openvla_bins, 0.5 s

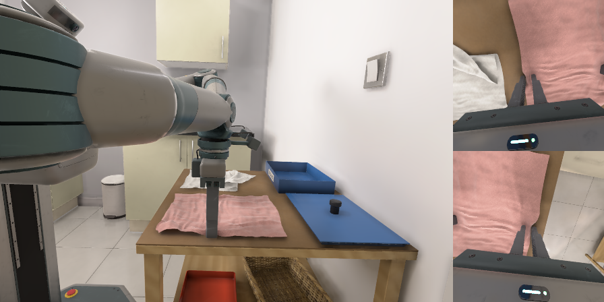R -33 174 519, -4 98 18, 3 19 -98, 17. L -38 135 725, -4 98 18, 2 18 -98, 17. Base. Camera 278, 4 -98 -18

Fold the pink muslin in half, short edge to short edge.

128 126 134 129 128 128 13 128 129 123 128 128 128 0 128 128 128
